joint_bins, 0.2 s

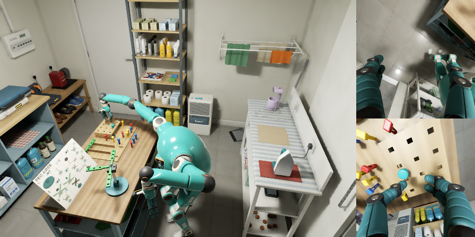R joints 104 91 -93 35 -70 93 -163, 448 -703 980, -2 1 -100, 63 -78 -1, 36, tips 0 -27 145, 12 26 147, -12 26 147. L joints 69 126 -24 112 -52 102 -66, 321 421 1130, 0 0 -100, 0 -100 0, 126, tips 0 75 145, 12 -74 147, -12 -74 147. Torso joints 422. Base. Camera 418 1154 2201, -28 -77 -58, -94 35 -2

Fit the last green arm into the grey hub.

128 128 128 128 128 128 128 73 128 128 128 128 128 128 128 128 128 128 128 128 128 128 128 128 255 128 128 128 128 128 128 128 128 128 128 128 128 128
